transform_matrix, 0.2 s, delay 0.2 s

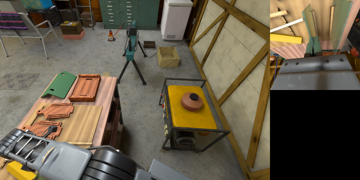R -56 582 980, -4 -2 -100, 41 -91 0, 2. Base. Head 28 48. Camera 9 204 1556, 59 31 -74, 47 -88 0
matrix: 0.911 0.412 -0.036 -0.056 0.411 -0.911 -0.020 0.582 -0.041 0.003 -0.999 0.980; gripper: 0.002
base: 0.000 0.000 0.000
head: 0.490 0.838

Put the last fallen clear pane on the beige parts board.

matrix: 0.911 0.411 -0.033 -0.057 0.411 -0.911 -0.019 0.581 -0.038 0.004 -0.999 0.976; gripper: 0.000
head: 0.489 0.838
